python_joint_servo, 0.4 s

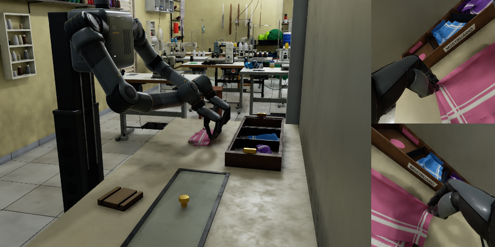R joints 31 15 -69 88 -2 -76 80, 508 64 48, -1 0 -100, 100 -2 -1, 0, tips 16 38 124, 24 50 125, 6 50 125, -13 48 121. L joints 2 56 -38 109 15 -48 52, 509 284 45, -1 0 -100, -100 2 1, 0, tips 16 -34 124, 24 -49 124, 6 -50 124, -13 -47 121. Torso joints 759. Base. Camera 792 -1398 501, -26 93 -26, 96 27 -1
right.servo_j([0.547, 0.263, -1.211, 1.543, -0.033, -1.323, 1.398])
right.gripper.move(0.000)
right.move_thumb(0.016, 0.038, 0.124)
right.move_index(0.024, 0.050, 0.125)
right.move_middle(0.006, 0.050, 0.125)
right.move_ring(-0.013, 0.048, 0.121)
left.servo_j([0.032, 0.970, -0.657, 1.900, 0.267, -0.830, 0.906])
left.gripper.move(0.000)
left.move_thumb(0.016, -0.034, 0.124)
left.move_index(0.024, -0.049, 0.124)
left.move_middle(0.006, -0.050, 0.124)
left.move_ring(-0.013, -0.047, 0.121)
torso.move(0.759)
base.move(0.000, 0.000, 0.000)

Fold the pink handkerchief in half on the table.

right.servo_j([0.577, 0.227, -1.206, 1.391, -0.022, -1.215, 1.399])
right.move_thumb(0.019, 0.056, 0.117)
right.move_index(0.023, 0.038, 0.120)
right.move_middle(0.006, 0.044, 0.122)
right.move_ring(-0.012, 0.048, 0.121)
left.servo_j([0.112, 0.895, -0.695, 1.753, 0.266, -0.781, 0.866])
left.move_thumb(0.018, -0.053, 0.117)
left.move_index(0.023, -0.037, 0.120)
left.move_middle(0.006, -0.045, 0.121)
